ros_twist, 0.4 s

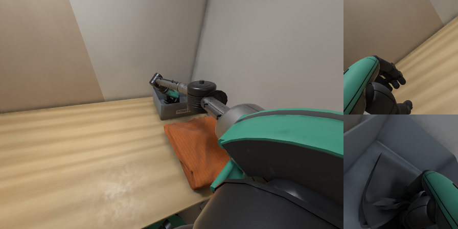R 571 -541 45, -1 -9 -100, -44 -89 8, 5, tips 9 33 125, 21 50 126, 7 56 126, -13 52 121, -28 49 110. L 521 294 225, 32 -14 -94, -85 40 -35, 31, tips 15 -24 124, 21 -69 125, 4 -69 125, -13 -70 122, -28 -72 109. Base. Head -43 35. Camera 118 -60 506, 52 -56 -65, -68 -73 8

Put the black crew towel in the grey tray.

right_twist: {linear: {x: 0.003, y: 0.007, z: -0.012}, angular: {x: -0.06, y: 0.03, z: 0.00}}
right_gripper: {position: 0.000}
right_thumb: {thumb_x: -0.015, thumb_y: -0.095, thumb_z: 0.055}
right_index: {index_x: 0.005, index_y: 0.077, index_z: 0.032}
right_middle: {middle_x: -0.001, middle_y: 0.053, middle_z: 0.015}
right_ring: {ring_x: -0.002, ring_y: 0.035, ring_z: 0.006}
right_little: {little_x: -0.007, little_y: 0.036, little_z: 0.003}
left_twist: {linear: {x: 0.000, y: 0.000, z: 0.000}, angular: {x: 0.00, y: 0.00, z: 0.00}}
left_gripper: {position: 0.031}
left_thumb: {thumb_x: 0.000, thumb_y: 0.000, thumb_z: 0.000}
left_index: {index_x: 0.000, index_y: 0.000, index_z: 0.000}
left_middle: {middle_x: 0.000, middle_y: 0.000, middle_z: 0.000}
left_ring: {ring_x: 0.000, ring_y: 0.000, ring_z: 0.000}
left_little: {little_x: 0.000, little_y: 0.000, little_z: 0.000}
cmd_vel: {linear: {x: 0.000, y: 0.000}, angular: {z: 0.000}}
head: {pan: 0.00, tilt: 0.00}
